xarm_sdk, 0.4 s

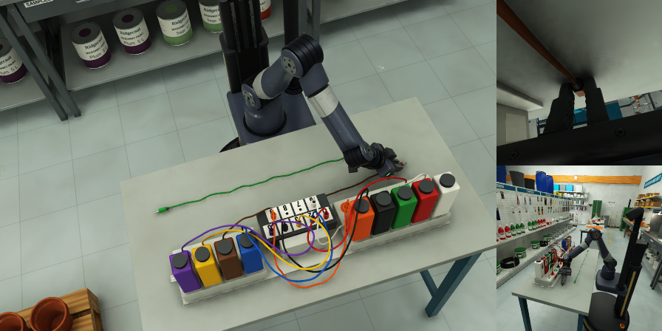R 447 344 16, -7 70 -71, -100 -10 0, 15. Base. Camera 1222 -237 1443, -55 7 -83, 27 96 -10
arm.set_servo_cartesian([446.6, 343.7, 15.6, -180.0, 44.7, -84.4])
arm.set_gripper_position(119)
base.move(0.0, 0.0, 0.0)

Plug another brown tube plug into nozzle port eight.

arm.set_servo_cartesian([446.8, 341.0, 28.1, -179.9, 44.7, -84.3])
arm.set_gripper_position(1)
